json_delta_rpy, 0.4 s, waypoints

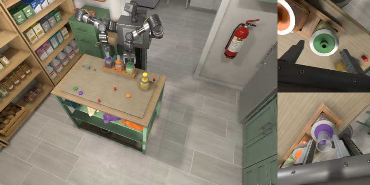R 399 -205 210, 0 0 -100, -71 -71 0, 46. L 433 43 181, 0 0 -100, -20 98 0, 92. Base. Camera 1609 432 1341, -58 -15 -80, -24 97 -1

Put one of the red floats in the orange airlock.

{"right": {"position": {"x": 4.7, "y": -19.4, "z": 50.0}, "rotation": {"roll": 0.1, "pitch": -0.1, "yaw": 0.0}}, "left": {"position": {"x": 43.6, "y": -10.0, "z": 20.0}, "rotation": {"roll": -0.4, "pitch": 3.1, "yaw": 15.1}, "grip": 0.47}}
